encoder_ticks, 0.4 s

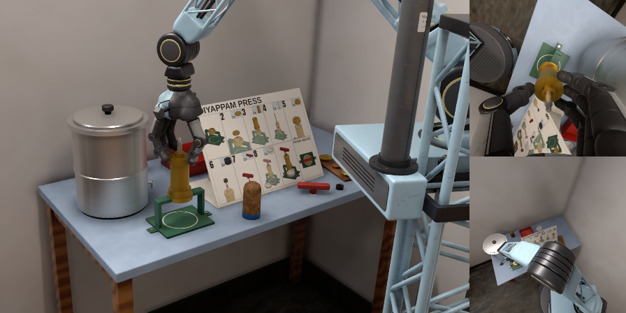R joints -59 39 -1 104 2 38 8, 409 555 203, -1 -1 -100, 66 75 -1, 51, tips 0 -36 176, 30 25 176, 0 39 179, -30 25 176. Torso joints 560. Camera -955 687 768, 90 -18 -38, -19 -98 3
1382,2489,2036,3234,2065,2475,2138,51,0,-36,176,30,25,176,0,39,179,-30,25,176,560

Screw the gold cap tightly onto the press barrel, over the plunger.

1300,2494,1929,3232,2171,2480,2481,37,0,-17,171,30,24,176,0,22,175,-30,24,176,560
